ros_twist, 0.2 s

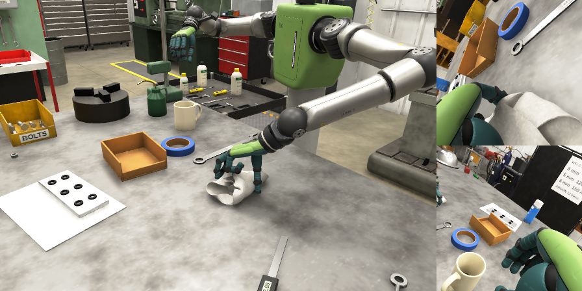R 477 -119 1136, 8 37 -93, 70 64 32, 25, tips 15 27 124, 21 66 125, 4 67 126, -13 67 121, -28 70 110. L 489 453 920, 24 9 -97, -65 76 -9, 96, tips 15 12 123, 24 -104 125, 6 -106 125, -10 -40 66, -22 -39 60. Camera 799 1168 1398, -30 -85 -43, -94 33 1

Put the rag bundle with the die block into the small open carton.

right_twist: {linear: {x: 0.000, y: 0.000, z: 0.000}, angular: {x: 0.00, y: 0.00, z: 0.00}}
right_gripper: {position: 0.025}
right_thumb: {thumb_x: 0.000, thumb_y: 0.000, thumb_z: 0.000}
right_index: {index_x: 0.000, index_y: 0.000, index_z: 0.000}
right_middle: {middle_x: 0.000, middle_y: 0.000, middle_z: 0.000}
right_ring: {ring_x: 0.000, ring_y: 0.000, ring_z: 0.000}
right_little: {little_x: 0.000, little_y: 0.000, little_z: 0.000}
left_twist: {linear: {x: 0.000, y: 0.000, z: 0.000}, angular: {x: 0.00, y: 0.00, z: 0.00}}
left_gripper: {position: 0.091}
left_thumb: {thumb_x: 0.000, thumb_y: -0.013, thumb_z: 0.001}
left_index: {index_x: 0.000, index_y: 0.012, index_z: 0.003}
left_middle: {middle_x: 0.000, middle_y: 0.010, middle_z: 0.000}
left_ring: {ring_x: 0.000, ring_y: 0.000, ring_z: 0.000}
left_little: {little_x: 0.000, little_y: 0.000, little_z: 0.000}
